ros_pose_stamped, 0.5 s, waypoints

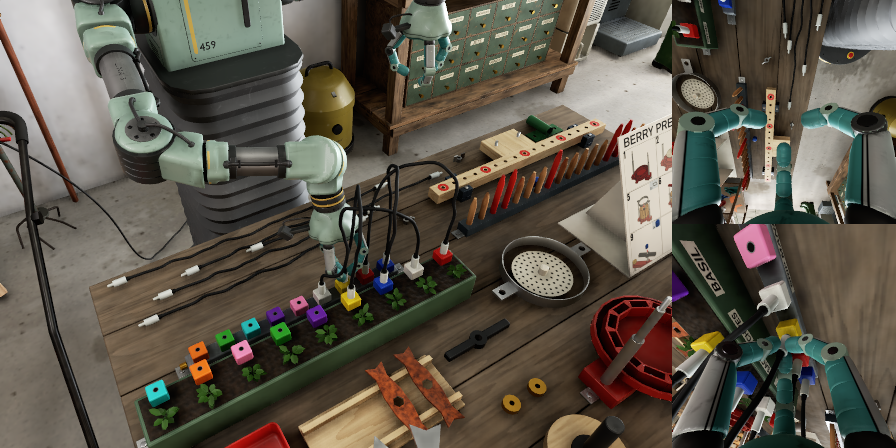R 584 10 72, 29 4 -96, -63 76 -16, 7, tips 0 -13 144, 9 5 144, -9 7 144. L 414 282 330, 0 0 -100, -81 -58 0, 42, tips 0 29 132, 25 -14 133, -25 -14 133. Base. Camera 1109 -311 802, -62 36 -70, 50 86 0
right_pose: {position: {x: 0.5837, y: 0.0102, z: 0.0723}, orientation: {x: -0.343, y: 0.928, z: -0.032, w: 0.142}}
right_gripper: {position: 0.0072}
right_thumb: {thumb_x: 0.0000, thumb_y: -0.0128, thumb_z: 0.1444}
right_index: {index_x: 0.0093, index_y: 0.0046, index_z: 0.1436}
right_middle: {middle_x: -0.0094, middle_y: 0.0068, middle_z: 0.1437}
left_pose: {position: {x: 0.4139, y: 0.2821, z: 0.3304}, orientation: {x: 0.890, y: -0.456, z: -0.001, w: 0.001}}
left_gripper: {position: 0.0417}
left_thumb: {thumb_x: 0.0000, thumb_y: 0.0291, thumb_z: 0.1325}
left_index: {index_x: 0.0250, index_y: -0.0143, index_z: 0.1328}
left_middle: {middle_x: -0.0248, middle_y: -0.0145, middle_z: 0.1329}
base: {forward: 0.0000, left: 0.0000, turn_left: 0.000}

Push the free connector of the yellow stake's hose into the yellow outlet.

right_pose: {position: {x: 0.5825, y: 0.0084, z: 0.0524}, orientation: {x: -0.342, y: 0.929, z: -0.030, w: 0.138}}
right_gripper: {position: 0.0245}
right_thumb: {thumb_x: 0.0000, thumb_y: 0.0126, thumb_z: 0.1278}
right_index: {index_x: -0.0211, index_y: -0.0121, index_z: 0.1166}
right_middle: {middle_x: 0.0210, middle_y: -0.0118, middle_z: 0.1169}
left_pose: {position: {x: 0.4149, y: 0.2820, z: 0.3299}, orientation: {x: 0.890, y: -0.457, z: -0.001, w: 0.001}}
left_gripper: {position: 0.0421}
left_thumb: {thumb_x: 0.0000, thumb_y: 0.0290, thumb_z: 0.1324}
left_index: {index_x: 0.0247, index_y: -0.0148, index_z: 0.1328}
left_middle: {middle_x: -0.0249, middle_y: -0.0145, middle_z: 0.1329}
